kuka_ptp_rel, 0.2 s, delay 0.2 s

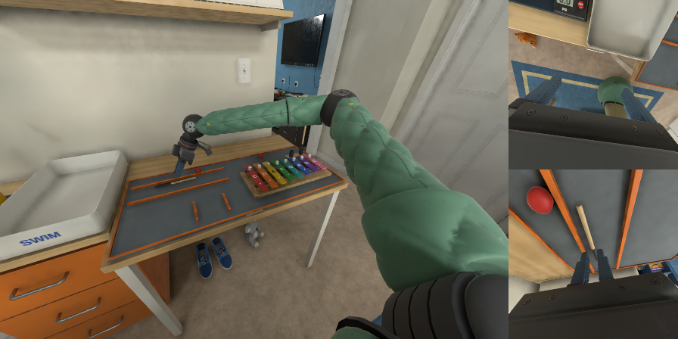R joints 102 33 -104 99 -65 55 -35, 788 25 820, -2 50 -87, -100 -4 0, 16. L joints 154 72 -131 114 114 -103 37, 590 485 1071, 0 0 -100, 0 -100 0, 110. Torso joints 446. Base. Head -24 34. Camera 142 -33 1224, 76 -34 -56, -40 -92 1

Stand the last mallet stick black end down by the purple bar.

R: PTP_REL {A1 -0.29, A2 -0.03, A3 -0.11, A4 -0.04, A5 -0.24, A6 -0.23, A7 -0.05}
